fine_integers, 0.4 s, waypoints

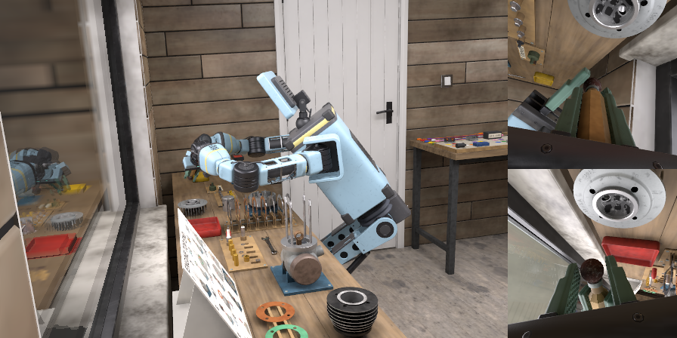R 683 95 163, 14 75 -65, -89 -19 -41, 32. L 666 118 189, 44 -63 -64, 83 56 1, 25. Base. Camera 51 2115 672, 16 -96 -23, -99 -15 -6
68286,9482,16330,-19195,12882,4239,3199,66608,11808,18891,10952,20394,-4961,2485,0,0,0

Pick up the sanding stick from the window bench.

68226,8921,16706,-19163,12863,4241,4178,66609,11789,18899,10935,20400,-4974,44,12,-2,0
